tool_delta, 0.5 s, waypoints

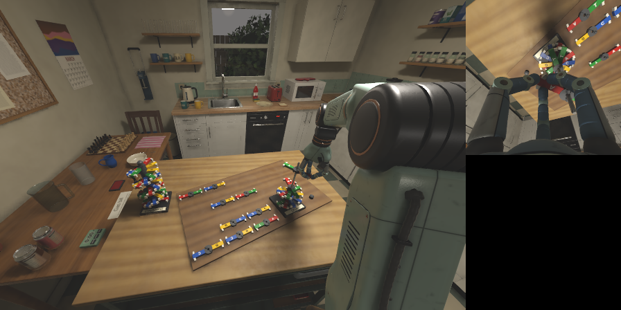R 313 428 479, 0 100 0, -69 0 73, 14, tips 0 -15 144, 13 7 144, -13 7 144. Base. Head -25 35. Camera 1573, 0 57 82, 100 0 0

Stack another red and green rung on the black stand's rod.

R499500590500500500486t500518490i476488483m525488482 B500500500 E501500
